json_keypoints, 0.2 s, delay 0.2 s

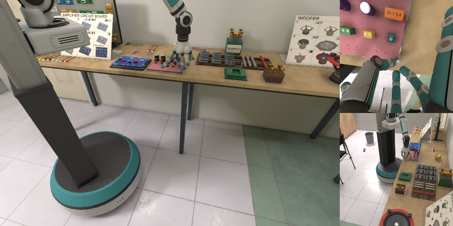R 601 -234 826, 0 0 -100, -17 -99 0, 15, tips 0 -16 146, 113 -37 129, 9 12 147, -9 12 146, -111 -36 131. Base. Camera -81 -889 1239, 52 58 -63, 74 -67 -1
{"arm": {"points": [601.1, -233.9, 946.3, 603.9, -216.6, 826.3, 598.1, -250.8, 826.2], "thumb": [0.0, -15.6, 146.4], "index": [113.1, -36.7, 128.8], "middle": [9.0, 12.4, 146.6], "ring": [-9.1, 12.1, 146.3], "little": [-110.6, -35.9, 131.3]}, "base": [0.0, 0.0, 0.000]}

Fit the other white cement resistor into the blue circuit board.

{"arm": {"points": [600.9, -234.0, 941.3, 603.8, -216.6, 821.3, 597.9, -251.2, 821.3], "thumb": [0.0, -15.8, 146.5], "index": [113.1, -36.3, 128.9], "middle": [9.1, 12.8, 146.8], "ring": [-9.4, 12.3, 146.5], "little": [-113.3, -36.8, 128.4]}}
